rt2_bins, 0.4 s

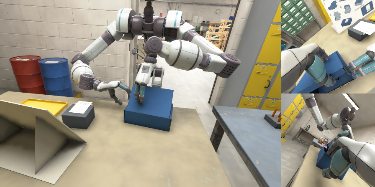R 579 3 68, -2 68 -73, -3 73 68, 62, tips 21 15 153, 30 101 154, 6 95 153. L 628 119 145, -20 -2 -98, -98 -3 20, 73, tips 21 -9 154, 30 -100 155, 6 -104 155. Base. Camera 1319 291 498, -87 -23 -44, -28 96 6

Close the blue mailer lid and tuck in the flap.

0 130 113 149 102 132 106 124 128 130 128 128 126 128 128 134 129 122 128 117 129 97 129 95 127 132 128 128 125 128 128 127 128 128 128 128
